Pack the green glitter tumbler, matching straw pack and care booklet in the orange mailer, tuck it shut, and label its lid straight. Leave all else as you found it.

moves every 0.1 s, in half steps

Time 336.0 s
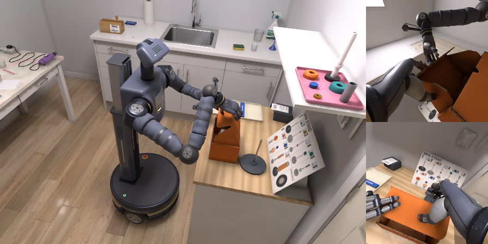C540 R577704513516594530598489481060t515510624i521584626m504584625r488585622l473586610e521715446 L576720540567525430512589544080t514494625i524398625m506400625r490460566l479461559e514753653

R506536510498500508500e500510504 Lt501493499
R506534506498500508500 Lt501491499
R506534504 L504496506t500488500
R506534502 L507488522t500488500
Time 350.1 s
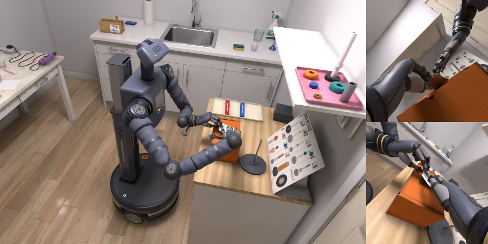C540 R576740492502597525523476594028t556604574i527643597m504650606r482645597l460623585e503727432 L568732518593534484468594514000t515457624i523446625m507447625r490457556l478458551e524769605

R502536508 Le500500502
R500536504
R500532502
R500526500
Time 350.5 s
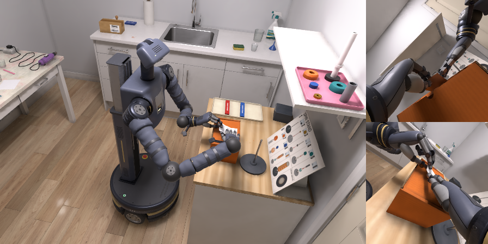C540 R576748493503597525523475594029t556604574i527644596m504651605r482645597l460623585e502730433 L568732519593534484468594514000t515458624i523446625m507447625r490457556l478458551e524770605

R500526500m500503496
R500526500i499499502m500502497
R500528500i499498503
R500526500m500497503
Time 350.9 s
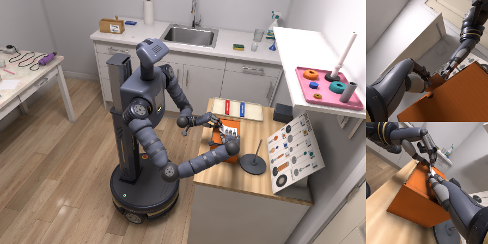C540 R576750493504596528523472593033t556604574i528648592m505656599r483647595l460623585e501732433 L568732519593534484468594514000t515458624i523446625m507448625r490457556l478458551e524769605

Rm499496503
Rm499496503r500497504
Ri498495506m499496503
Ri498494507m499495503r500496504 Lt501491497i500505498m499506497
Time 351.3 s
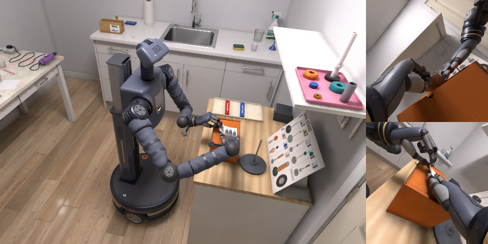C540 R576750493505596529522471593033t556604574i527647592m505656600r483647595l460623585e500733433 L568732519593534484468594514000t515458624i523446625m507448625r490457556l478458551e524770605

Ri498493508r499496505 Lt501497499i500502499m499502499
R498520498i498492509m499497500 Lt500501500i500499500m500499500
R498520498i498492509m499495504r499495506 L500496500t500501500i500498500m500498500
R500520498m499497503r500496505 L500494498t500501499i500496500m501496500
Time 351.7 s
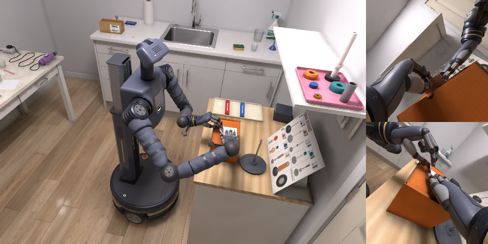C540 R576751493505596529522471593032t556604574i527646593m504655597r482648594l460623585e500733433 L568732519593534484468594514002t516463625i523445625m507447625r490457556l478458551e524769605

R500520498i498492509m499497504r500495505 Lt499501499i500495500m501495500
R500522498m499497505r500495506 L502496500t500504498i500493500m500492500r500501502l500501503
R500522498m499496506r500493507 Lt500503498i500496500r500502506
R500522498i497491510m500495507r500492509 L502496500t499502498m499496500r500501504l501503504
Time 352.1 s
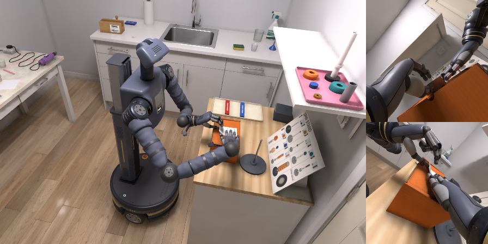C540 R576751493505596529522470593032t556604574i527646594m504656597r482648594l460624584e500733433 L568731518593534484468594514018t516471624i523439625m507438625r490459560l478460554e524769604

Rr500491509 L502496500i500499501r500503504l501502503
Ri497491511m500494507r500492508l500499500 L502496500t499498499r500502504l501501503
R500520496i497490511m500494508 L502496500t499496499
R500518496r500492508 Lt499495500l500500502
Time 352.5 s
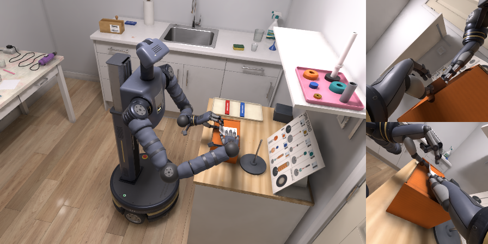C540 R576751493505595530522470593031t556604574i527645595m504656599r482646595l460623585e500733433 L568730518593534484468594514020t515473624i523438626m506438625r490461564l479461558e525769604

R500516498i497489511m500494508r500492509 L502498500t499494500r500499502
R498516496r500492509l500500501 L502498500l500500502
R500514496m500494507r500491509 L504496500t499495499
R500514496m500494507r501491509 Lt499495499
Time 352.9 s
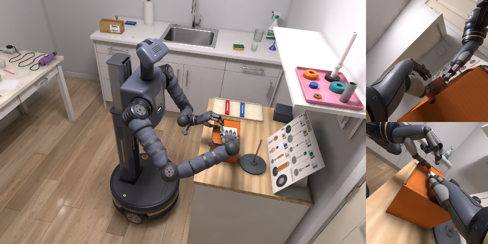C540 R576750494505596529522471593029t556604574i527643598m504654601r482644597l460623585e500733433 L569729518593534484468594514018t515470625i523438626m506438625r490460566l479461560e525769604

R500514496m500494507r501491510 Lt499495499
Lt499495499
Ri498493507m500495505 Lt499495499
Rm500496504r501493507
